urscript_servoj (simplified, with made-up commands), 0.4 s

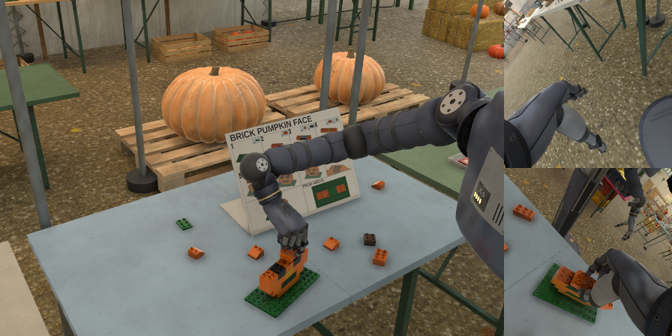R joints 38 49 -43 91 95 -102 -102, 421 -271 908, 0 1 -100, -69 72 1, 14, tips 15 27 124, 16 66 125, 6 45 62, -10 43 56, -22 42 51. L joints -60 6 6 136 6 -43 6, 186 249 795, -6 -2 -100, -100 -6 6, 96, tips 15 12 123, 21 -106 124, 4 -106 125, -13 -107 122, -28 -104 102. Torso joints 768. Base. Camera 638 711 1676, -10 -87 -48, -99 11 2
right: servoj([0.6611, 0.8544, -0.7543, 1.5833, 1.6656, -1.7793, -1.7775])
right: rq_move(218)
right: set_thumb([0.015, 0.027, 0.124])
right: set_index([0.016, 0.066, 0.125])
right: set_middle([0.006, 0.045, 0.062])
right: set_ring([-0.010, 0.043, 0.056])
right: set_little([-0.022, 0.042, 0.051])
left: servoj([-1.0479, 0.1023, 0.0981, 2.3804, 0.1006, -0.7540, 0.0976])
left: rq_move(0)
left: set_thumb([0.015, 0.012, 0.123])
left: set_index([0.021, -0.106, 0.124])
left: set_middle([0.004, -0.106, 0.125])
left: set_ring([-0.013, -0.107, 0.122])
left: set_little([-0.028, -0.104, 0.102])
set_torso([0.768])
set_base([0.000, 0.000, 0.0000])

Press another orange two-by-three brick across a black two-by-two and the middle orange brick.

right: servoj([0.6443, 0.8404, -0.7650, 1.5496, 1.6427, -1.7598, -1.8121])
right: rq_move(255)
right: set_thumb([0.019, 0.063, 0.109])
right: set_index([0.021, 0.031, 0.109])
right: set_ring([-0.010, 0.044, 0.055])
right: set_little([-0.022, 0.041, 0.052])
left: servoj([-1.0428, 0.1002, 0.0961, 2.3809, 0.0971, -0.7610, 0.0973])
set_base([0.000, 0.000, 0.0001])
